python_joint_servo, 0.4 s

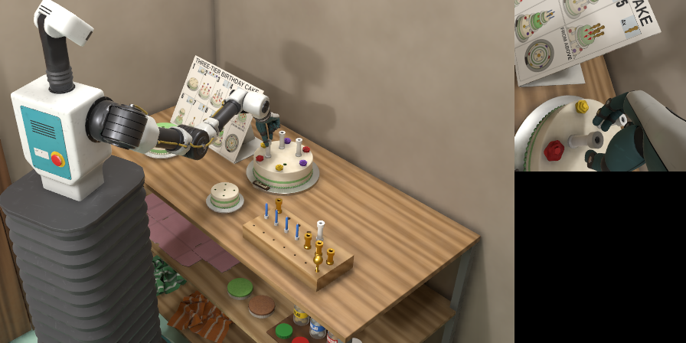R joints 50 3 48 5 -61 -27, 685 -262 153, 3 -21 -98, 94 34 -5, 35, tips 15 22 124, 24 71 125, 6 72 125, -10 41 63, -22 40 57. Torso joints 446. Base. Camera -1161 -1203 1443, 73 39 -57, 47 -88 0
arm.servo_j([0.867, 0.044, 0.836, 0.088, -1.072, -0.466])
arm.gripper.move(0.035)
arm.move_thumb(0.015, 0.022, 0.124)
arm.move_index(0.024, 0.071, 0.125)
arm.move_middle(0.006, 0.072, 0.125)
arm.move_ring(-0.010, 0.041, 0.063)
arm.move_little(-0.022, 0.040, 0.057)
torso.move(0.446)
base.move(0.000, 0.000, 0.000)

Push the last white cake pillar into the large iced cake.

arm.servo_j([0.713, 0.111, 1.188, 0.023, -1.249, -0.225])
arm.gripper.move(0.038)
arm.move_thumb(0.015, 0.020, 0.124)
arm.move_index(0.024, 0.074, 0.125)
arm.move_middle(0.006, 0.073, 0.125)
arm.move_ring(-0.010, 0.041, 0.065)
arm.move_little(-0.022, 0.040, 0.059)
